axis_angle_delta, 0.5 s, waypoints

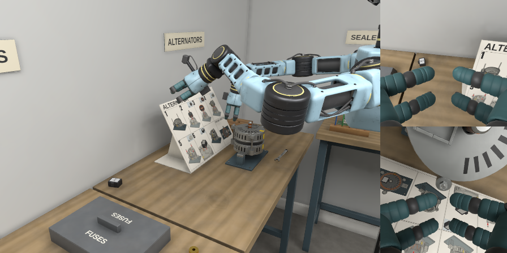R 572 -33 161, 16 6 -98, -38 93 -1, 13, tips 19 -14 109, 19 14 109, -19 14 109, -19 -14 109. L 628 299 331, 79 9 -61, 12 -99 0, 18, tips 19 17 109, 19 -17 109, -19 -18 109, -19 17 108. Base. Camera 83 1064 565, 50 -79 -34, -84 -54 0

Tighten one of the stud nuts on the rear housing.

right position: -0.1 0.1 -2.1; rotation: 0.03 0.01 1.00 3.6; gripper: 0.7; thumb: 0.0 0.4 0.0; index: 0.0 -0.5 0.0; middle: 0.0 -0.5 0.0; ring: 0.0 0.5 0.0
left position: 0.0 0.0 0.0; rotation: 0.99 -0.11 -0.02 0.1; gripper: 1.8; thumb: 0.0 0.0 0.0; index: 0.0 0.0 0.0; middle: 0.0 0.0 0.0; ring: 0.0 0.0 0.0
